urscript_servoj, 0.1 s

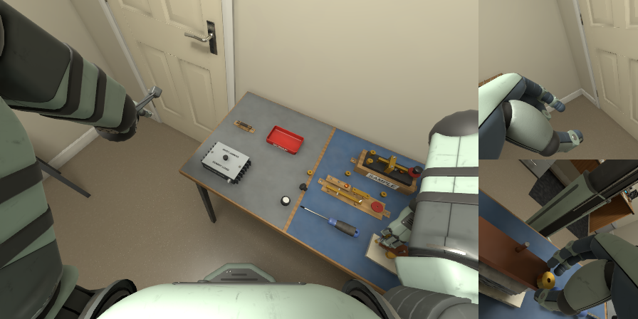R joints 98 26 -50 87 -67 -42 -146, 261 -450 87, 1 0 -100, -66 75 0, 27, tips 12 19 105, 20 59 106, 6 59 105, -8 34 55. L joints 151 -7 -1 128 20 27 70, 540 262 330, 53 -19 -83, -56 -81 -18, 18, tips 13 -18 105, 13 -61 106, 6 -37 62, -9 -34 55. Torso joints 830. Base. Head 0 58. Camera 124 -1 746, 53 0 -85, 0 -100 0
servoj([1.7110, 0.4535, -0.8705, 1.5111, -1.1648, -0.7259, -2.5494]) # right
rq_move(169) # right
set_thumb([0.012, 0.019, 0.105]) # right
set_index([0.020, 0.059, 0.106]) # right
set_middle([0.006, 0.059, 0.105]) # right
set_ring([-0.008, 0.034, 0.055]) # right
servoj([2.6386, -0.1150, -0.0103, 2.2257, 0.3551, 0.4640, 1.2176]) # left
rq_move(198) # left
set_thumb([0.013, -0.018, 0.105]) # left
set_index([0.013, -0.061, 0.106]) # left
set_middle([0.006, -0.037, 0.062]) # left
set_ring([-0.009, -0.034, 0.055]) # left
set_torso([0.830])
set_base([0.000, 0.000, 0.0000])
set_head([0.0007, 1.0134])

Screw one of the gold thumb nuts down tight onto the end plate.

servoj([1.7117, 0.4547, -0.8681, 1.5112, -1.1631, -0.7245, -2.5443]) # right
rq_move(172) # right
set_thumb([0.012, 0.021, 0.105]) # right
set_index([0.020, 0.058, 0.106]) # right
set_middle([0.006, 0.058, 0.105]) # right
servoj([2.6353, -0.1125, -0.0125, 2.2217, 0.3528, 0.4636, 1.2140]) # left
set_index([0.012, -0.061, 0.105]) # left
set_head([-0.0015, 1.0109])
